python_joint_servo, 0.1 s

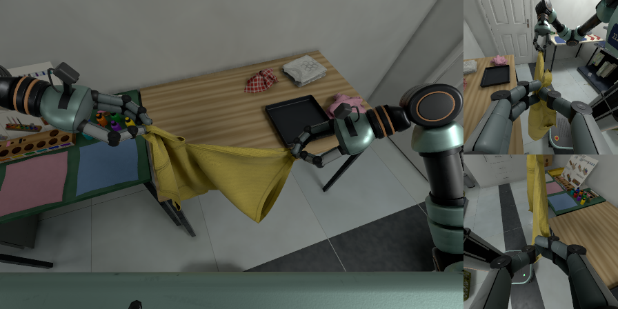R joints 11 37 126 93 -96 44, 392 -149 1233, -1 79 -62, 100 1 0, 0, tips 0 -3 142, 12 -1 142, -12 7 145. L joints 13 59 126 120 -76 42, 389 169 1326, 1 -88 -47, -100 -1 0, 0, tips 0 5 143, 12 -7 145, -12 -7 145. Torso joints 900. Base. Head 0 57. Camera 123 0 1647, 54 0 -84, 0 -100 0
right.servo_j([0.187, 0.640, 2.195, 1.629, -1.681, 0.769])
right.gripper.move(0.000)
right.move_thumb(0.000, -0.003, 0.142)
right.move_index(0.012, -0.001, 0.142)
right.move_middle(-0.012, 0.007, 0.145)
left.servo_j([0.222, 1.037, 2.196, 2.088, -1.334, 0.740])
left.gripper.move(0.000)
left.move_thumb(0.000, 0.005, 0.143)
left.move_index(0.012, -0.007, 0.145)
left.move_middle(-0.012, -0.007, 0.145)
torso.move(0.900)
base.move(0.000, 0.000, 0.000)
head.move(-0.001, 1.002)

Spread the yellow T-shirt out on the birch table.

right.servo_j([0.200, 0.639, 2.197, 1.635, -1.687, 0.783])
right.move_thumb(0.000, 0.014, 0.131)
right.move_index(0.012, -0.009, 0.136)
right.move_middle(-0.012, -0.010, 0.137)
left.servo_j([0.235, 1.043, 2.197, 2.098, -1.335, 0.749])
left.move_thumb(0.000, -0.015, 0.131)
left.move_index(0.012, 0.010, 0.137)
left.move_middle(-0.012, 0.010, 0.137)
torso.move(0.873)
